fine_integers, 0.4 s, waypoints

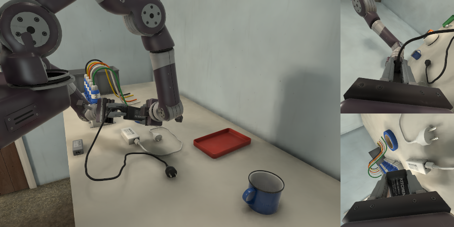R 419 -313 128, 70 58 -41, -49 -3 -87, 50. L 348 -249 177, -42 -87 26, -50 -2 -87, 21. Camera -364 -538 465, 91 14 -38, 15 -99 -1
41916,-31287,12784,-16790,11180,-3660,4959,34827,-24858,17652,67,-15781,18515,2092

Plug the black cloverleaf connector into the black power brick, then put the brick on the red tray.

41349,-30765,13055,-16725,11044,-3432,3943,33979,-24346,18165,356,-16000,18556,0
